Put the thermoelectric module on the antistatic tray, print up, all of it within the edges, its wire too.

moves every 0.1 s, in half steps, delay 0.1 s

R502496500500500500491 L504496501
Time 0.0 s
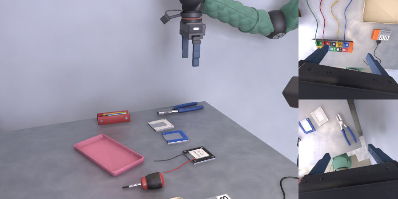C520 R534566513500600500483500599110e633546585 L556562330500600500483500599110e675526289

R501494484e480488488 L502482500
R502488460500498500487e466466489 L502460500
R501482435500496500500e450448484 L502434500
R500476412500492500491e438438473 L502416500e473466503
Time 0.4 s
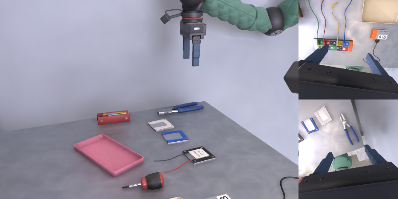C520 R534564504500600500482500598091e628539585 L556554330500600500483500599110e674523288

R500472400500490500500e436452452 L502410498e471442492
R499468394498490502491e435458440 L504410501e474430489
R500470392498490502500e439466430 L504422501e475440493
R499468394500490500490e441472420 L504438501e478448496
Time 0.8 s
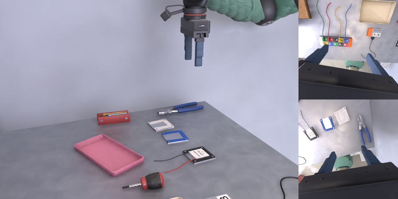C520 R533559482500600500474500597073e615529576 L556537330500600500483500599110e672510284

R499468396500490500500e444476415 L502464502e482466500
R499466396498488500491e448474414 L502484502
R499464394498488500500e451472410
R499464396500490500496e453468409
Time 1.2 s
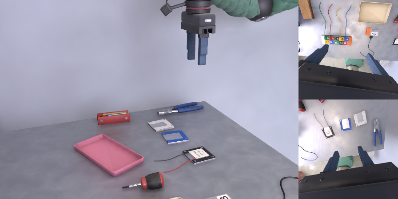C520 R532552458500600500466500594054e605523560 L556532330500600500483500599110e671505283

R500464398500490502500e457466410
R501464406498492502500e464472409
R502468423498496500500
R502474441e477480432
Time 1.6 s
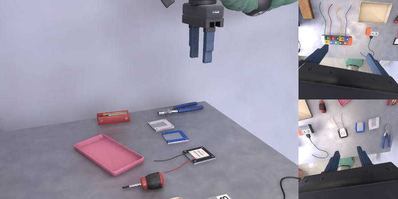C520 R531545437500600500461500592050e597517543 L556532330500600500483500599110e671505283

R501484465e483476456
R500490488
hold
hold
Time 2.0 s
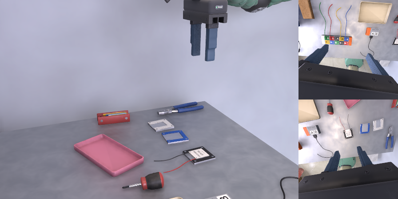C520 R531544432500600500461500592050e595513540 L556532330500600500483500599110e671505283

hold
hold
L502496502
R503494505 L503492505
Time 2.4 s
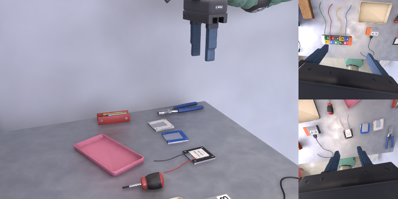C520 R531544432500600500461500592050e595513540 L556532330500600500483500599110e671505283

R505494505
hold
hold
hold
hold
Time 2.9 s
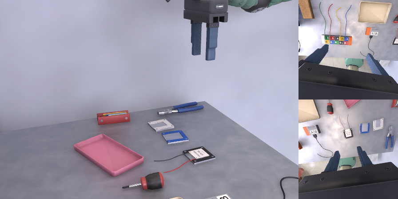C520 R532543433500600500461500592050e595513540 L556532330500600500483500599110e671504283

R502502502e495504483 L504502503e483512511
R502510502e495514483 L504510503e483520511
R502522502e497526483 L502520502e483530511
R502530502e497534483 L502528502e483538511
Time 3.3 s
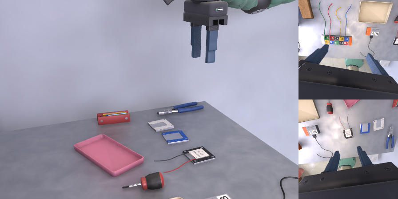C520 R531546433500600500461500592050e595516540 L557535330500600500483500599110e671508283

R502538502e497542483 L501540504e485546511
R502546502e499548484 L501548504e485552511
R504552503e499550484 L502550502e487552512
R504546503e499546484 L504544503e487548512
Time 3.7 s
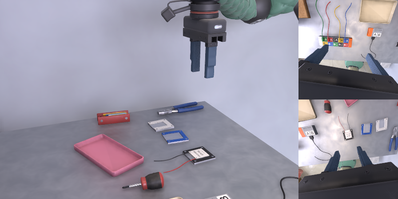C520 R531557433500600500461500592050e595526540 L556546330500600500483500599110e671517283

R504536503e497540483 L504534503e485542511
R504530503e497538483 L504528503e483540511
R504534503e497540483 L502532502e483542511
R502536502e497540483 L502534502e483544511
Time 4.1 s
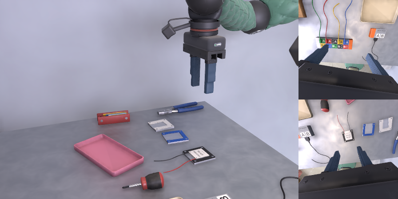C520 R532565433500600500461500592050e596534540 L557554330500600500483500599110e671525283

R502536502e497540483 L502536502e483544511
R502534502e497538485 L502534502e485542511
R502534502e497538485 L501532504e485540511
R502534502e497538485 L503532505e485542511
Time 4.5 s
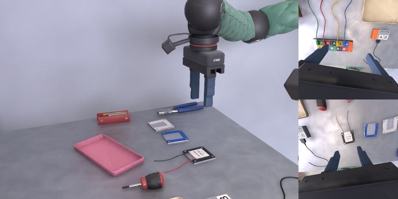C520 R531574433500600500461500592050e596543540 L556562330500600500483500599110e671534283

R504536503e497540483 L504536503e486544509
R502536502e497542483 L502536502e486544509
R502538502e497544483 L502536502e485546511
R502536502e497540485 L502536502e485546511
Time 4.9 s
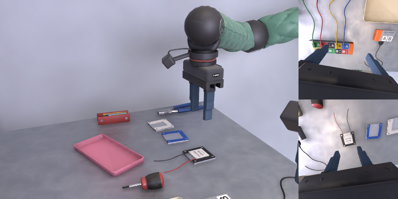C520 R531582433500600500461500592050e595551540 L556571330500600500483500599110e671542283

R504536503e497540485 L502536502e486544509
R504538503e497544485 L502536502e486546509
R502540502e497546485 L502538502e486548509
R502542502e497546483 L504542503e488550510
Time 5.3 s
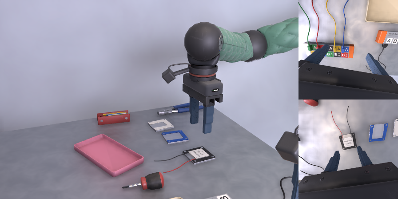C520 R532592433500600500461500592050e595560540 L556580330500600500483500599110e671552283

R502538502e497544483 L502538502e488548510
R502534502e497542485 L502534502e486546509
R502528502e495540485 L502528502e486544509
R502520502e497530485 L504518503e486534509
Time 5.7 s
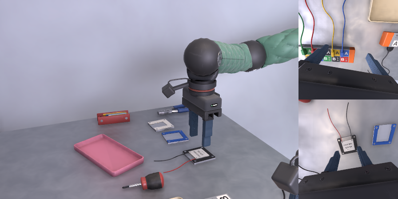C520 R531600433500600500461500592050e595569540 L556588330500600500483500599110e671561283

R502508502e497516485 L502506502
hold
R504498503
L504498503
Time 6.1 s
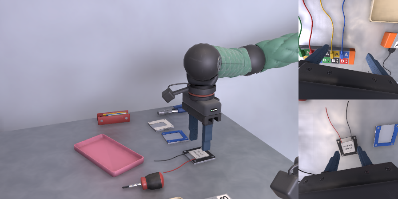C520 R532601433500600500461500592050e595571540 L556589330500600500483500599110e671562283

hold
hold
R502500502
R502504502
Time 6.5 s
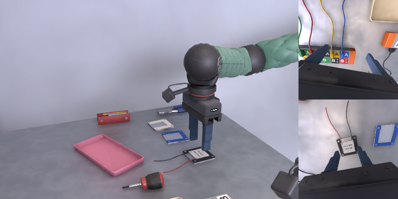C520 R531601433500600500461500592050e595571540 L557590330500600500483500599110e671563283

R502508502
R500510502
R500510502
R502508500
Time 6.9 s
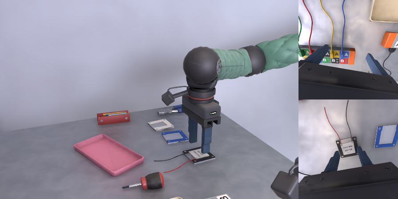C520 R531604433500600500461500592050e595572540 L557590330500600500483500599110e671563283

R502508500
R502510502
R502510502
R502508502
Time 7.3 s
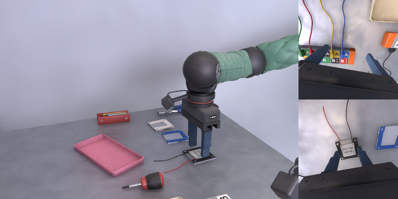C520 R531606433500600500461500592050e596573540 L557590330500600500483500599110e671563283

R504508503
R504506503
R502504502
R502502502
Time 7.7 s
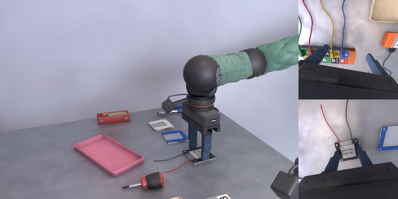C520 R531608433500600500461500592050e596574540 L557590330500600500483500599110e671563283

R502504502
R502498502
hold
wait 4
R502498502500500500481
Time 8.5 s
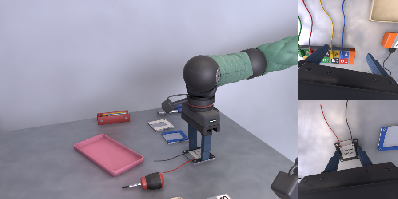C520 R531608433500600500461500592050e596574540 L557590330500600500483500599110e671563283

hold
hold
hold
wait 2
R502484502500500500491
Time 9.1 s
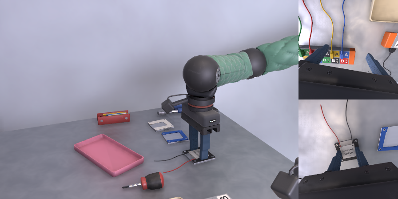C520 R531608433500600500461500592039e596574540 L557590330500600500483500599110e671563283

R502468502
R498446500500504502500
R494434499500510500500e485458485
R484436499500522500500e479440481
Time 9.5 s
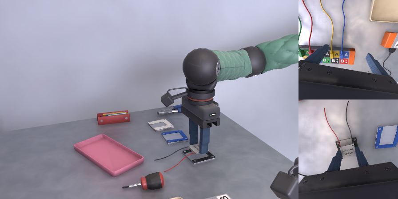C520 R530601432500600500463500593039e594569539 L557590330500600500483500599110e671563283

R469450500500532500500e481452472
R458466497500534500500
R450478494500536500500
R450490494500536502500
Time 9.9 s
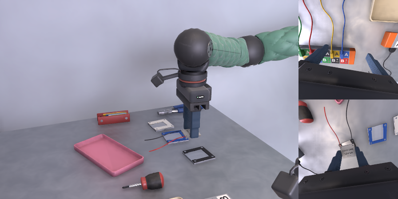C520 R523591432500600501485500599039e591561534 L557590330500600500483500599110e671563283

R448494495500536502500
R448496495500536502500
R448496495500536502500
R448496495500536502500
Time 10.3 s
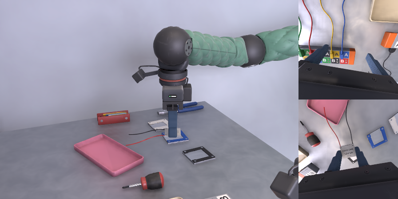C520 R511591430500600500513500599039e590559526 L557590330500600500483500599110e671563283

R448496495500536502500
R448498493500534502500
R446498495500536502500e494472429
R448496495500536502500
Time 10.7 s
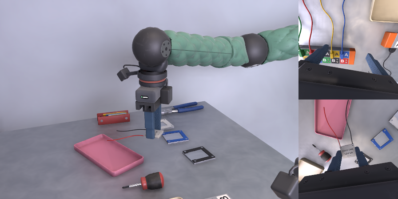C520 R499591429501600500539499592039e588555515 L557590330500600500483500599110e671563283

R448496495500536502500
R450504496500534502500
R452510494500534502500
R460532496500528502500
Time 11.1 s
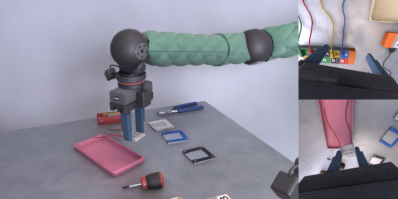C520 R487592427501600500563499578039e588550502 L557590330500600500483500599110e671563283

R470548498500520502500
R483548503500512502500
R497538504
R504522503
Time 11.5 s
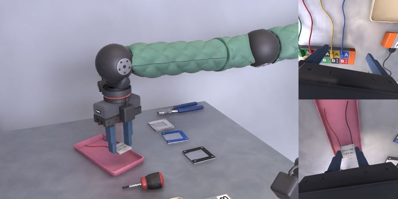C520 R480601427500600500573500569039e589552495 L556590330500600500483500599110e671563283

R505504503
hold
hold
hold
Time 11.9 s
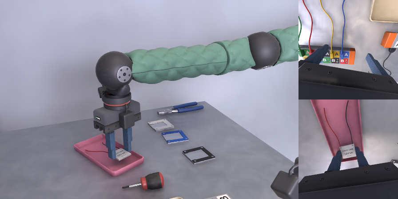C520 R480603427500600500572500569039e589552495 L557590330500600500483500599110e671563283

R504500503
R503506505
R505508505
R505506503500500500500
